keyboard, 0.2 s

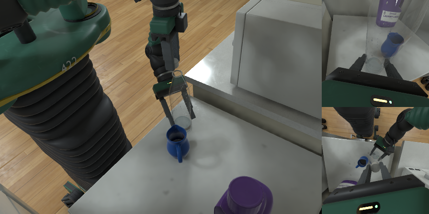R -22 403 563, -1 100 0, 37 0 93, 30. L -12 640 555, 28 61 -74, -93 0 -36, 64. Camera 695, -10 71 69, 99 14 0

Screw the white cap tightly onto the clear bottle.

R> d5 f7 s3 x30 L> x10
